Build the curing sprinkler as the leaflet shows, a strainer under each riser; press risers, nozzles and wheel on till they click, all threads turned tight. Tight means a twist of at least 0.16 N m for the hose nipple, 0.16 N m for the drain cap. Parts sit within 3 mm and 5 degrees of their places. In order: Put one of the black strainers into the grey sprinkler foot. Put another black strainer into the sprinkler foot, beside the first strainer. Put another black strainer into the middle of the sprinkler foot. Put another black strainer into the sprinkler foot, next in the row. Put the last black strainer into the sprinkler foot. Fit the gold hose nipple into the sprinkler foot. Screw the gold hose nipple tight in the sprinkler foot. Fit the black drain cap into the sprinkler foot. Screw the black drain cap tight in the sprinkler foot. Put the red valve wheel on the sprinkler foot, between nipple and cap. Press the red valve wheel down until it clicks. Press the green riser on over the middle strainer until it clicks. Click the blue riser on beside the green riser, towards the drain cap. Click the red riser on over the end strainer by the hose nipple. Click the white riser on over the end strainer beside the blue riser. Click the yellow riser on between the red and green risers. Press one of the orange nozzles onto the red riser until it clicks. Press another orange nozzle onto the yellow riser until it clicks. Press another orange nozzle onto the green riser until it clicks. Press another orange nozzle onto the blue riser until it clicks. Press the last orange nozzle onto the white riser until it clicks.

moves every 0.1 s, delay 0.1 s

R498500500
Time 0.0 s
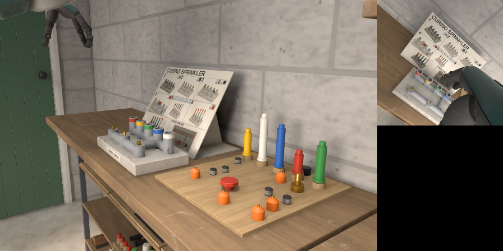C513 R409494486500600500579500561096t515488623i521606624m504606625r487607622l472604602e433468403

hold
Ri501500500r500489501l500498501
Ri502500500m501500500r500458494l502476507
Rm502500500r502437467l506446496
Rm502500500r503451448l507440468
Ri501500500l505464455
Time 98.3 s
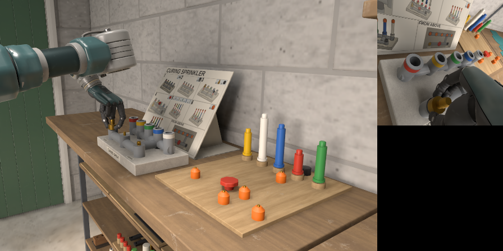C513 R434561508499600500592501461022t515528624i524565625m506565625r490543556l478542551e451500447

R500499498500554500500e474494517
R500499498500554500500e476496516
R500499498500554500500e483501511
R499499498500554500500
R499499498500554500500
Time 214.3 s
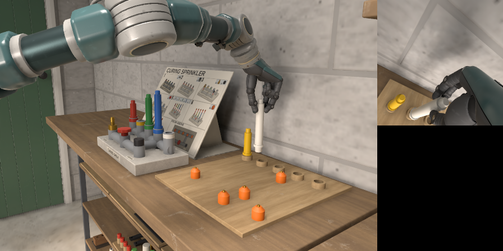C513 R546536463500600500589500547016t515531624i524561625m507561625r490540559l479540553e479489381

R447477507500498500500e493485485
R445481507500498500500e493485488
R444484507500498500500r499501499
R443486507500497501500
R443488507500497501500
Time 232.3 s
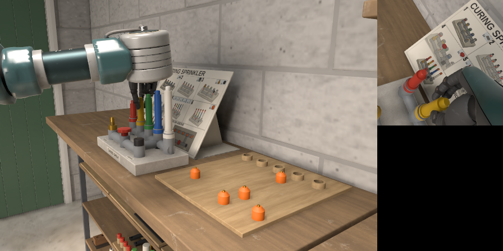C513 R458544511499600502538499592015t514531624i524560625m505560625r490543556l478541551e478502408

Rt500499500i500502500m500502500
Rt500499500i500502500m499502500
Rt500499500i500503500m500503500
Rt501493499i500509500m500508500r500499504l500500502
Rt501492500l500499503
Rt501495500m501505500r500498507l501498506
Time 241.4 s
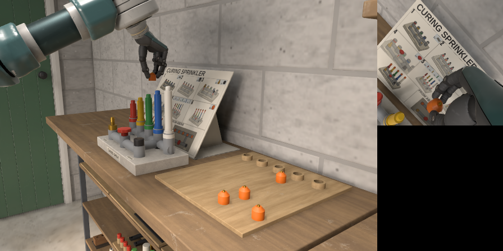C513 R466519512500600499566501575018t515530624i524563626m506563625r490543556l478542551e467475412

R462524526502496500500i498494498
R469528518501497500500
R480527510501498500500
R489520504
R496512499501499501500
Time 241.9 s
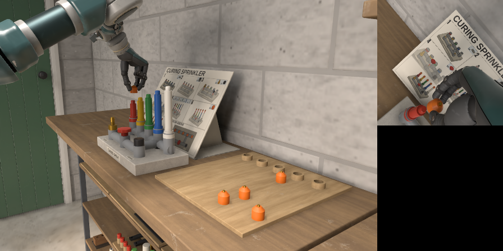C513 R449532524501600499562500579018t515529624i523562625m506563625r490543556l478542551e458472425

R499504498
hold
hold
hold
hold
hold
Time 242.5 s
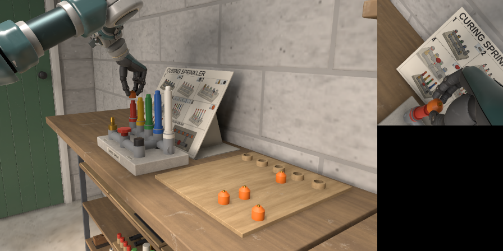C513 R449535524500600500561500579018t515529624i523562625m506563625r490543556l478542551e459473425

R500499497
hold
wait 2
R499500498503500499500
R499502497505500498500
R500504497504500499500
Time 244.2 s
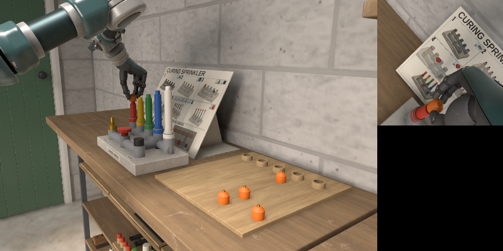C513 R449538524501600505561495579017t515530624i524562625m506562625r490543556l478542551e461474424

R500506499
R499509499t503526490
R499510498
R500512498t503525491i498486495m499489495
R500514498
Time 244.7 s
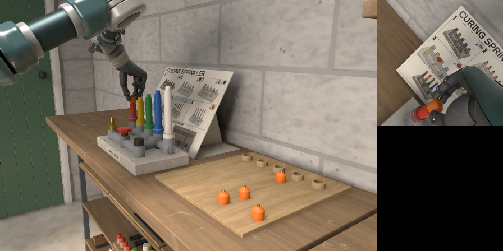C513 R449539524501600506561495579017t515530624i523562625m507562625r490543556l478542551e461475424

R500515498t503523492i498487495
hold
hold
R500506499t503525490m499488495
R500502498
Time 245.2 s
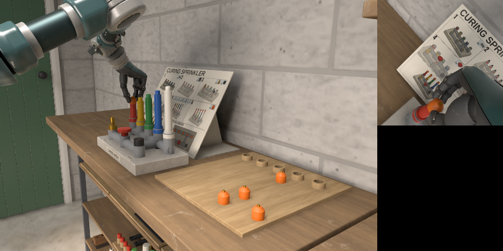C513 R449540524501600506561494579016t515530624i523562625m506562624r490543556l478542551e461475424

R500501499
R500500498
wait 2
Rt502520493i499489496m500491496
Rt501507498i500496499m500497499
Rt500499500i500501500m500501500
Rt500499500i499502500m500501500
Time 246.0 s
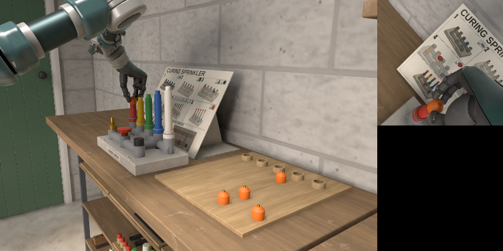C513 R449540524501600505561495579017t514530623i524562625m505562625r490543556l478542551e461475424

Rt500499500i499502500m500502500
Rt500498500i499502500m500502500
Rt500495500i500506500m500506500r500499501l500499501
Rt500494500i500507500m500506500r500500503l500500503
R499499499t500496501m501505501r500499504l500499504
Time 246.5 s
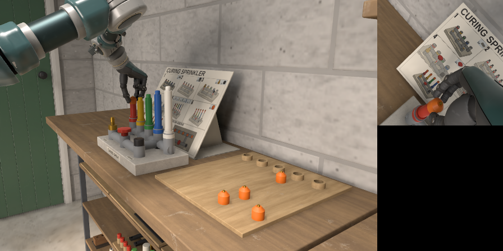C513 R449541524501600505561495579025t514526624i523566625m505566625r490543556l478542551e461475424

Ri500502500r500497505l501497504
Rm501501500r500498505l501498504
Rr500499505l501499504
Rl501500502
R499494498r500500502l500500502
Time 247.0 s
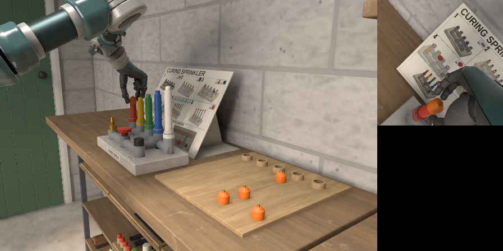C513 R449541524501600505561495579034t514522625i523571625m506571625r490540564l479539558e461475424

R499486498l500500501
R500474498500501500500t501500500
R503465496500503500500
R512459488500506500500
R523461478500509500500
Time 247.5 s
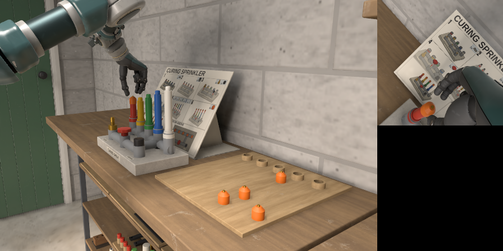C513 R450532524501600505562496578034t515522625i523571625m506571625r490540566l478539560e460472422

R533473468500511501500e517506474
R539486464500513501500e520512472
R542497462499515501500e520515473
R542502462499517500500
R541507462499518500500
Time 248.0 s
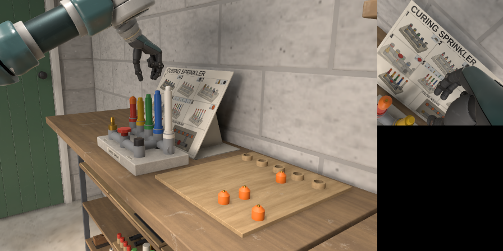C513 R464520511500600505575496566034t515522625i523571625m506571625r490540566l478539560e468474409

R541509462499519500500
R540511463499519500500
R539511464499520500500
R538513465499520500500
R537513466499520500500
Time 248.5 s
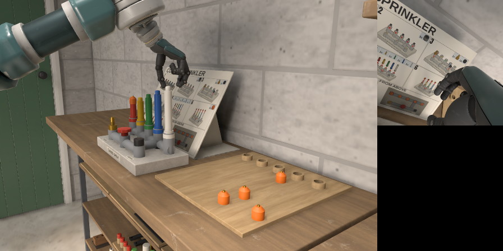C513 R487525492500600504593498536034t515522625i523571625m506571625r490540566l478539560e473476396

R536514466499520500500
R536514467499520500500
R535515467499519500500
R535515468499519501500
R535516468499519500500
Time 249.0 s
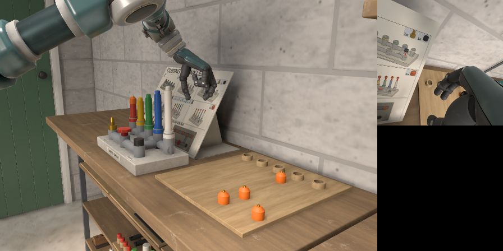C513 R506533475501600503600499502034t515522625i523571625m506571625r490540566l478539560e473475389

R536517468499520500500
R536518467499519500500
R536519466500519500500
R537520466500519500500e506513502
R538521466499519500500e507517504
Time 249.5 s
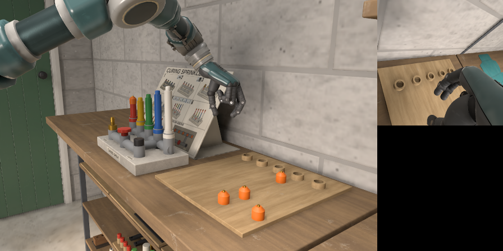C513 R525542459500600502595501469034t515522625i523571625m506571625r490540566l478539560e474476388

R538523466499517500500
R537524466499516499500
R536524466499514499500
R535525468499513500500
R531526472500510500500
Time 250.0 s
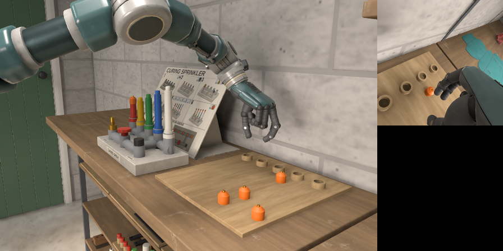C513 R545554442500600501582501442034t515522625i523571625m506571625r490540566l478539560e477483389

R524525478500508499500
R514519486500505499500
R506513493
R501507497
hold
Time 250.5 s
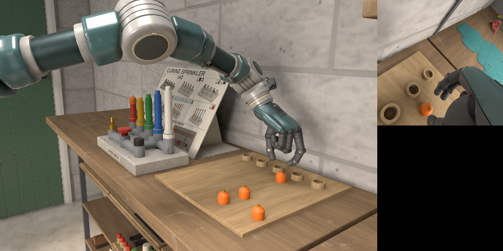C513 R556565433500600501574501433034t515522625i523571625m506571625r490540566l478539560e479491393

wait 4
R498499500
hold
hold
hold
R498503500500501500500
R498508500
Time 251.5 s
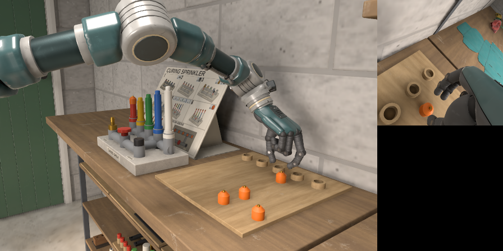C513 R556566433500600501574500433034t515522625i523571625m506571625r490540566l478539560e479491393

R498516500
R498520500499500500500
R498518500
R498512500
R499505499
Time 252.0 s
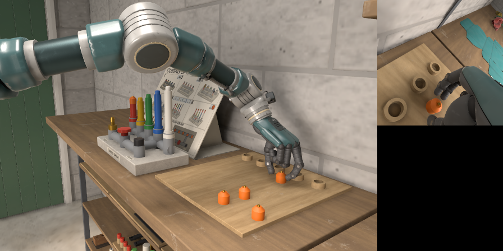C513 R556574433500600500574500432034t515522625i523571625m506571625r490540566l478539560e479495396

hold
hold
R498499500
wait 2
Rt500504500i500497500m500498500
Rt500509500i500492500m500492500
Rt500503500i500499500m500499500
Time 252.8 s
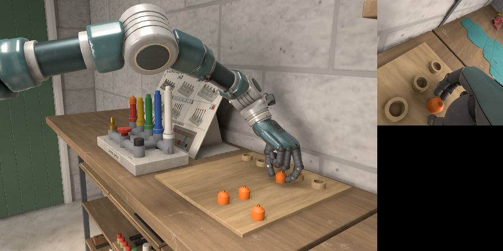C513 R556575433500600500574500432031t515524625i523570625m506570625r490540566l478539560e479495396

Rt500507498i500497499m500497499r500500499l501500499
Rt500504500i500495500m500496500r500500501l501500500
Ri500496500m500496500r500500501
Rt500499500i500501500m500501500
Rt500505498i500501499m500500499r500500499l500500499
Rt501509497i500498499m500498499r500500497l500500497
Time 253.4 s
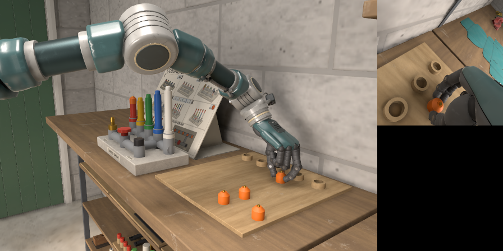C513 R556575433500600500574500432021t515529625i524565625m506565625r490540566l479539560e479495396

Rt501510498i499496499m500496499
Rt501509498i499494499m500495499r500500497l501500497
R498493499m500494498r500500497
R498486500r500500497l501501498
R497474503500497500500r500500497l500500498
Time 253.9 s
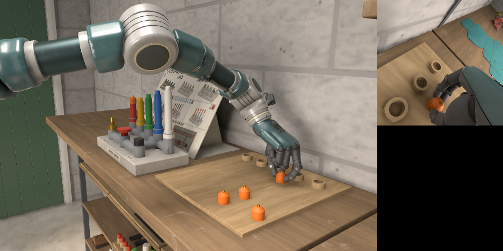C513 R556575433500600500574500432019t516532624i523565625m507565625r490540562l479539556e479495396

R494465508500494500500t500509497l500500498
R489457517500492500500r500501497l500500498e498489493
R482456527500489500500
R477460535500486500500
R473465538500485500500r500501498l500501499
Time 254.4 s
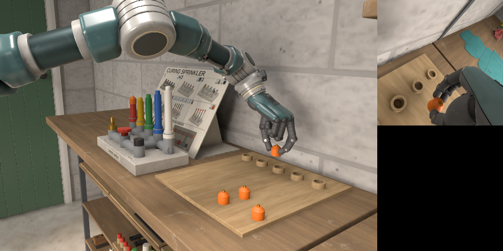C513 R552557440500600500581500441019t515531624i523565625m507565625r490541558l479539553e478488392

R470470540501483501500
R468473541501482501500
R466476540501481500500r499501499l500501499
R464479539500480500500e499499505
R463481538500480500500
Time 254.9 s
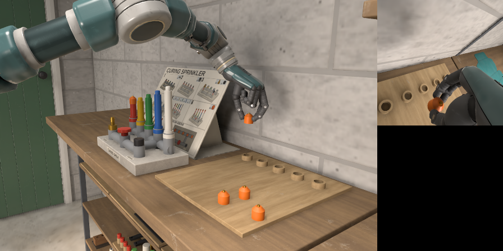C513 R537542460500600500594500467019t515531624i523565625m507565625r490542556l478541551e476482393

R462484537500480500500
R462485535501480500500
R460486534501479501500
R459486532501480501500
R458488532500480501500
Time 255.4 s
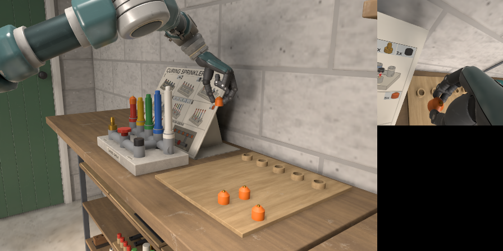C513 R520534477500600500600500498019t515531624i523565625m507565625r490542556l478541551e475480395

R456489531500480500500e501507511
R454490531501480500500
R452490530501480500500
R450491528501481501500
R449492527500482501500
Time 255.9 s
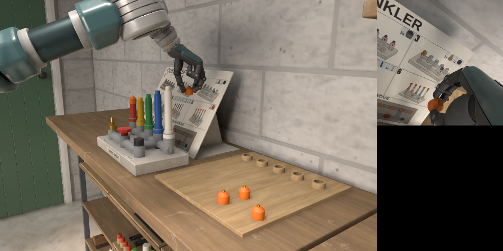C513 R496528495500600500593500537019t515531624i523565625m507565625r490542556l478541551e474482401

R448493525500483500500
R446496523500485500500
R447499521501487501500
R452504517501490501500
R459508512501492501500
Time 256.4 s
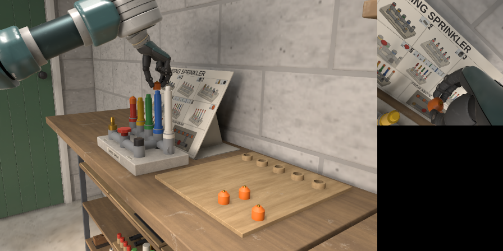C513 R469526507500600499579500561019t515531624i523565625m507565625r490542556l478541551e470479410

R474511506501495500500
R488511501
R497507499
R499502499500500501500
hold
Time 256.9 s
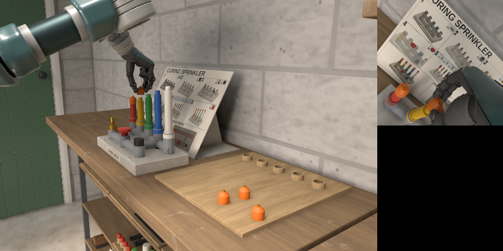C513 R458530511500600500574500567019t515531624i523565625m507565625r490542556l478541551e467477415

hold
hold
hold
R500499498
hold
R500499498
R500499498
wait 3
R498499498501500499500
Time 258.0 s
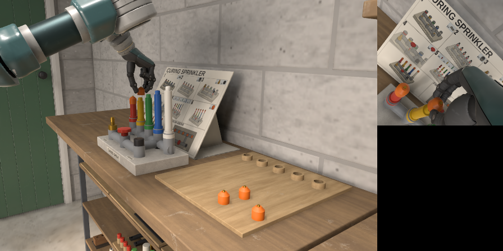C513 R458531511499600500574501567019t515531624i523565625m507565625r490542556l478541551e467477414

R497499497
R497500496502500498500
R497502496
R498505497
R499505498
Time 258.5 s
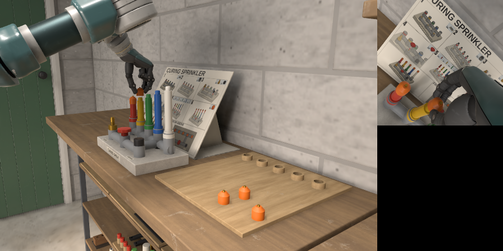C513 R457531510501600502574498567019t515531624i523565625m507565625r490542556l478541551e468477414

R499505499
R499503499
hold
hold
hold
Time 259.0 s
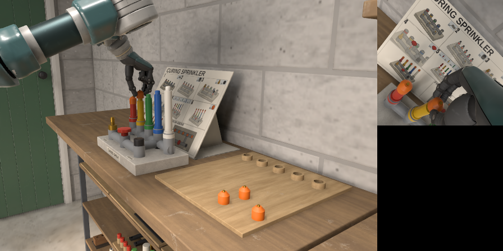C513 R457533510502600502574498567019t515531624i523565625m507565625r490542556l478541551e468478414

Rt502516495i499492498m499491497r500500501l500500501
R499500498t503525491i499487496m499487494
R499501498t503525490m499486494r500501500
R499503498t502525490i498487496l501500500
R499506499
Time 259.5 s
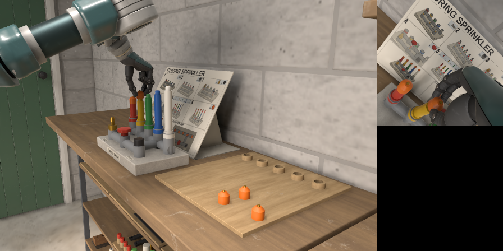C513 R457534510502600502574498567016t516533623i525564625m506564624r490543556l478541552e468478414

R499508499
R500510498
R500512498
R500513498
R500515499
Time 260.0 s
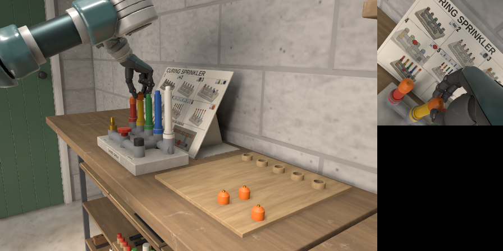C513 R457535510502600503574497567016t515533623i524564625m506564624r490543556l478541551e468479414

hold
R499510498499500500500
R500506499
R500502499
R499500499
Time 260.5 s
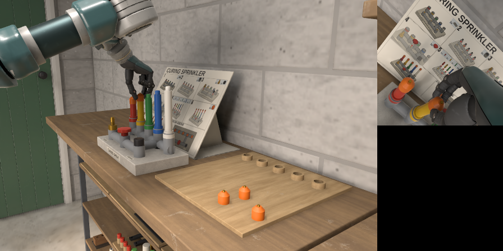C513 R457536510502600503574497567016t515533623i524564625m506564624r490543556l478541551e469479414

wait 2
Rt502519493i498490497m500490497
Rt501507498i499497499m500497499
Rt500499500i500501500m500500499
Rt500499500i500501500m500501500
Rt500498500i500502500m500501500
Rt500498500i500502500m500502500
